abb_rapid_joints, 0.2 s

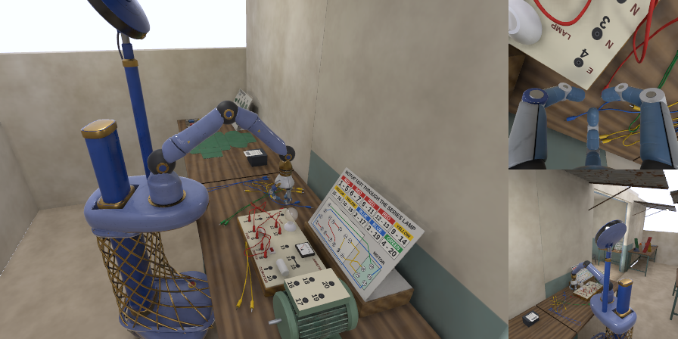R joints -22 51 -11 84 12 47 -108, 579 132 101, -2 -1 -100, -42 91 0, 28, tips 0 -22 133, 19 11 133, -19 11 133. Torso joints 584. Base. Camera 472 -1036 909, -3 88 -48, 100 3 1
MoveAbsJ [-21.7,50.8,-11.2,84.0,11.6,47.3,-108.2], vmax, fine, tool0;
g_MoveTo 28.1;
Set_thumb [0.0,-21.8,133.0];
Set_index [19.1,11.0,132.8];
Set_middle [-19.5,10.8,132.9];
Set_torso [584.3];
Set_base [0.0,0.0,0.0];

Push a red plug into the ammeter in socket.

MoveAbsJ [-22.9,55.7,-7.9,79.8,9.0,45.7,-120.0], vmax, fine, tool0;
g_MoveTo 28.5;
Set_thumb [0.0,-22.2,132.9];
Set_index [19.9,11.4,132.9];
Set_middle [-19.7,11.5,132.5];
